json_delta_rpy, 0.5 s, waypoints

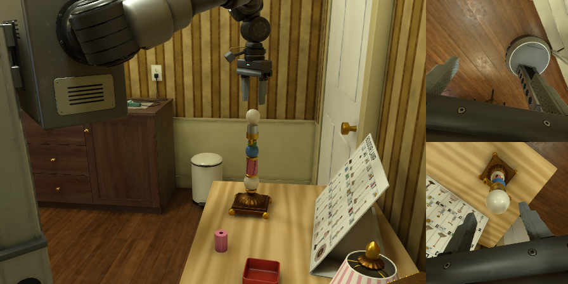R 590 -70 1142, -1 0 -100, -1 100 0, 65. L 333 479 1272, 0 0 -100, 0 -100 0, 110. Base. Camera -174 -912 1364, 56 77 -31, 81 -59 -1

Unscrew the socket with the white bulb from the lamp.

{"right": {"position": {"x": 0.1, "y": 1.3, "z": -58.0}, "rotation": {"roll": 0.0, "pitch": 0.0, "yaw": -0.5}}, "left": {"position": {"x": -0.1, "y": -1.7, "z": 0.8}, "rotation": {"roll": 0.1, "pitch": 0.0, "yaw": 0.0}}}
